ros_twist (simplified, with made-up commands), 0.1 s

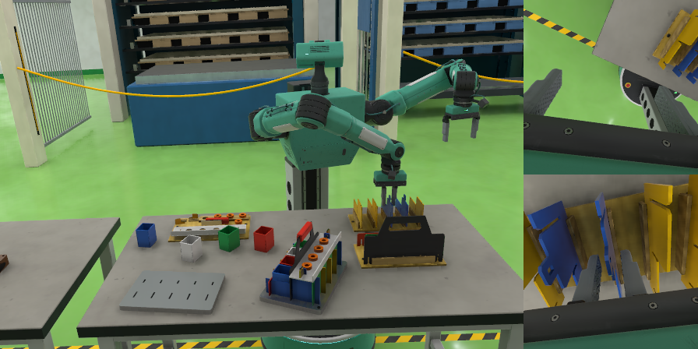R 391 147 92, 0 -1 -100, -27 -96 1, 24. L 377 439 311, 0 0 -100, 0 -100 0, 110. Base. Camera 1841 -678 815, -91 21 -34, 25 97 -5

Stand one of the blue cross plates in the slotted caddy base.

right_twist: {linear: {x: 0.002, y: -0.004, z: -0.001}, angular: {x: 0.03, y: -0.01, z: 0.00}}
right_gripper: {position: 0.000}
left_twist: {linear: {x: 0.000, y: 0.000, z: 0.000}, angular: {x: 0.00, y: 0.00, z: 0.00}}
left_gripper: {position: 0.110}
cmd_vel: {linear: {x: 0.000, y: 0.000}, angular: {z: 0.00}}
